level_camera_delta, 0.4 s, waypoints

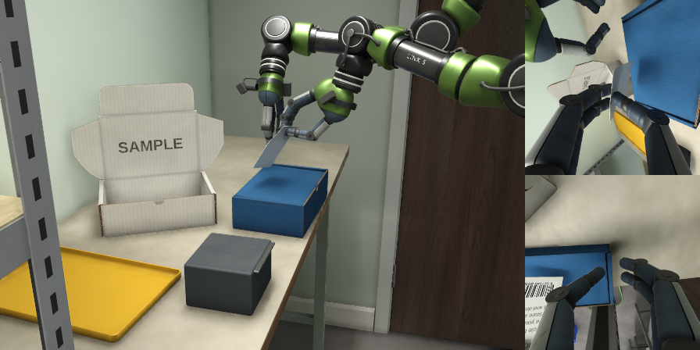R 21 340 1232, 2 100 6, 27 -6 96, 21, tips 0 -19 146, 12 18 146, -12 19 147. L 56 284 1094, -75 59 29, 42 77 -47, 0, tips 0 6 144, 12 -5 146, -12 -5 146. Base. Camera 1279, 0 33 94, 100 0 0

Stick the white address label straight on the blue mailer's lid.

R500500500500500500501t500500500i500500500m500500500 L491506507531478505500t500486493i500516492m500517491 B500500500
